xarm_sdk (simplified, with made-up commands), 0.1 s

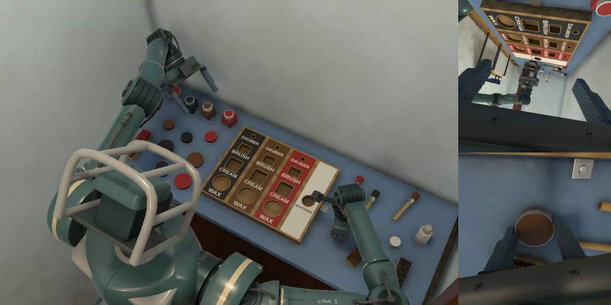R 432 -326 34, 0 0 -100, 97 26 0, 48. L 540 206 199, -23 -75 -63, 97 -25 -5, 110. Base. Camera -171 -427 1369, 43 33 -84, 52 -85 -7
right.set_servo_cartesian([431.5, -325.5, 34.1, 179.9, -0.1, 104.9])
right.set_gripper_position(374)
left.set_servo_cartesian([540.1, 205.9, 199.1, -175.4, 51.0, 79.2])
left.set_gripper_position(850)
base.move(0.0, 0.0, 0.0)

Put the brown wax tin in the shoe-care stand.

right.set_servo_cartesian([429.6, -305.5, 65.1, 179.9, -0.1, 104.9])
right.set_gripper_position(294)
left.set_servo_cartesian([539.8, 206.2, 199.3, -175.4, 51.1, 79.1])
base.move(0.0, -0.3, 0.0)
